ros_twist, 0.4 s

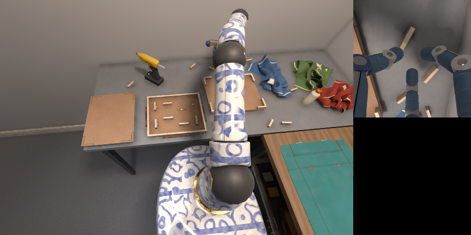R 707 -154 72, 16 10 -98, 84 -53 8, 28, tips 0 -22 147, 19 11 147, -20 11 147. Base. Head -6 60. Camera 6 144 702, 49 -5 -87, -10 -100 0

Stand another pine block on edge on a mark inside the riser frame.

twist: {linear: {x: 0.008, y: 0.022, z: -0.079}, angular: {x: 0.00, y: 0.00, z: -0.02}}
gripper: {position: 0.028}
thumb: {thumb_x: 0.000, thumb_y: 0.000, thumb_z: 0.000}
index: {index_x: 0.000, index_y: 0.000, index_z: 0.000}
middle: {middle_x: 0.000, middle_y: 0.000, middle_z: 0.000}
cmd_vel: {linear: {x: 0.000, y: 0.000}, angular: {z: 0.000}}
head: {pan: 0.00, tilt: 0.00}
